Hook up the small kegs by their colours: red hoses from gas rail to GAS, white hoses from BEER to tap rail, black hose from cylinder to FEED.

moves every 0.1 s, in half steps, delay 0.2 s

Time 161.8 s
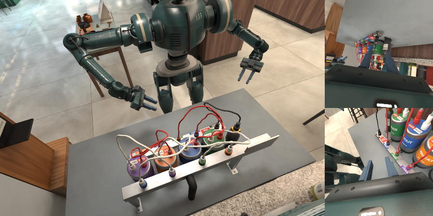C550 R472664388579562496495500400036e384593435 L599671431451562438579500438036e608640537

R481530515 L500510506
hold
hold
hold
hold
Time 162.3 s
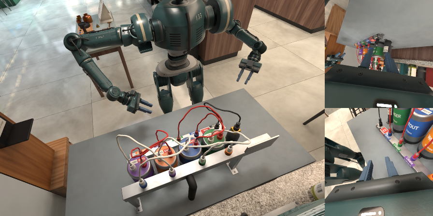C550 R465675393578562497495500400036e383593437 L599674434451562438579500438036e605640540

R500500500
R500500500500500500540 L500500500501500498540
R500500500500500500540 L500500500501500498540
R500500500500500500540 L500500500500500500540
R500500500500500500540 L500500500500500500540
R500500500500500500540 L500500500500500500540
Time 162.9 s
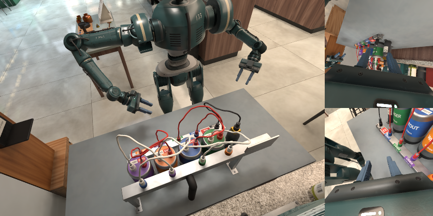C550 R465675393578562497496500400054e383593437 L599674434452562438579500438056e605640540

R500500500500500500540 L500500500500500500540
R500500500500500500533 L500500500500500500532
hold
hold
hold
